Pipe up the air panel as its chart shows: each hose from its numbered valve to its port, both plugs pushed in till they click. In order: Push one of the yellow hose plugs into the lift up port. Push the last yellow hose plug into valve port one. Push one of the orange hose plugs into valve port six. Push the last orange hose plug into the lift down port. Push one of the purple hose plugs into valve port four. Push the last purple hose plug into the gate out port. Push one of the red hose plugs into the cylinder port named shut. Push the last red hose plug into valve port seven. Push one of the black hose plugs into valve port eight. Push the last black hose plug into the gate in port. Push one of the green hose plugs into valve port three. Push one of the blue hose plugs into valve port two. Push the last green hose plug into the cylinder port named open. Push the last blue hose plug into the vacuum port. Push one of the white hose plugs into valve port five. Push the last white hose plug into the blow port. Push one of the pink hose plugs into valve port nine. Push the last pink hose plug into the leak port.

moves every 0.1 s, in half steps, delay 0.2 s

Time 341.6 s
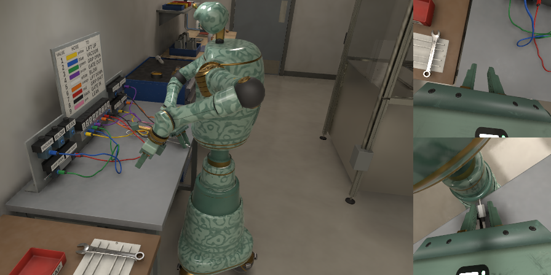C529 R483708603545586475452500412025e466641685 L445661486450587507514500599025e534580466

L500500500
hold
R500500500
hold
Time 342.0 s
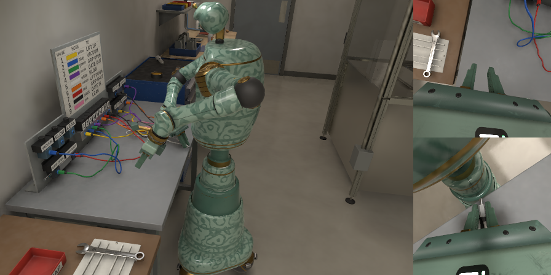C529 R483708603545586475452500413015e466641685 L445661486450587507514500599025e534580466

hold
R498474500
R498444500502502502500
R492422499505514505500
R484410498505528509500
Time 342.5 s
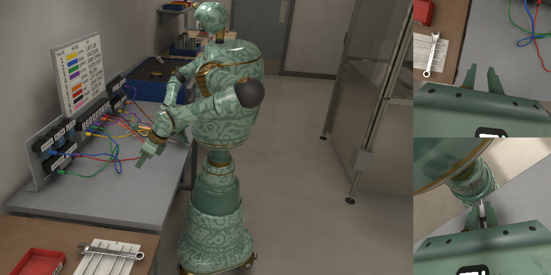C529 R483704603544586475451500413015e465640686 L444661486450587507514500599025e534581466

R466398501512548512500
R446392503518566516500
R422402505521576517500
R406422507522582513500
